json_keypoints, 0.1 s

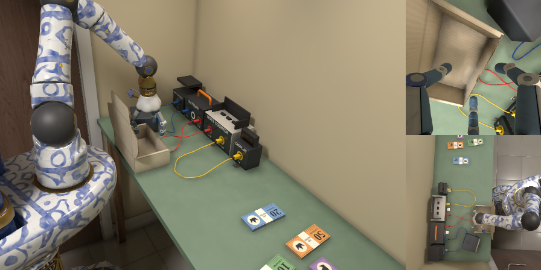R 451 46 104, 7 2 -100, 89 -46 5, 90, tips 0 -53 147, 46 27 147, -45 26 146. Base. Camera -314 -730 745, 70 49 -52, 60 -80 6
{"arm": {"points": [442.8, 43.4, 223.8, 402.8, 71.2, 101.2, 500.0, 20.8, 107.1], "thumb": [0.0, -52.9, 146.7], "index": [45.8, 26.6, 146.6], "middle": [-45.5, 26.5, 146.5]}, "base": [0.0, 0.0, 0.000]}

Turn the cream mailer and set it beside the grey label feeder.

{"arm": {"points": [426.5, 44.5, 224.3, 376.1, 66.4, 104.2, 477.7, 23.5, 104.4], "thumb": [0.0, -53.1, 146.8], "index": [46.1, 27.0, 146.6], "middle": [-45.9, 26.8, 146.6]}, "base": [-0.1, 0.0, 0.000]}
